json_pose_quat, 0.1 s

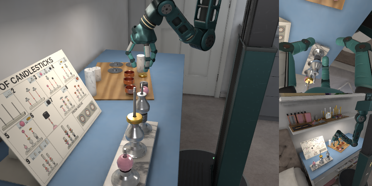R 309 179 967, 0 0 -100, -100 5 0, 56, tips 0 -36 152, 31 18 152, -31 18 152. Base. Camera 112 1040 1285, 21 -87 -45, -97 -24 1
{"arm": {"position": [0.309, 0.179, 0.967], "rotation": [0.001, -0.691, 0.723, 0.003], "gripper": 0.056, "thumb": [0.000, -0.036, 0.152], "index": [0.031, 0.018, 0.152], "middle": [-0.031, 0.018, 0.152]}, "base": [0.000, 0.000, 0.000]}

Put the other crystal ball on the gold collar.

{"arm": {"position": [0.316, 0.145, 0.943], "rotation": [0.001, -0.633, 0.774, 0.002], "index": [0.032, 0.019, 0.152], "middle": [-0.032, 0.019, 0.152]}}
